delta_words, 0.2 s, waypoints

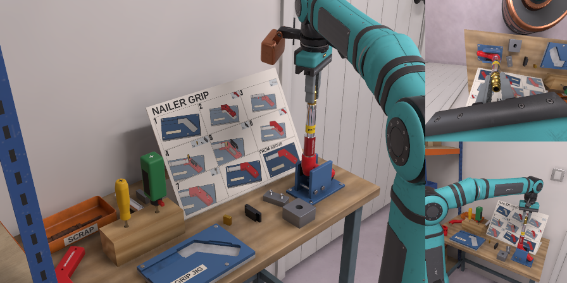R 219 562 1208, 0 100 0, -53 0 -85, 18. Base. Camera 1615, -2 49 87, 100 4 0

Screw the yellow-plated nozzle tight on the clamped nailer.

R right 0 cw 36 close 18 B500500500
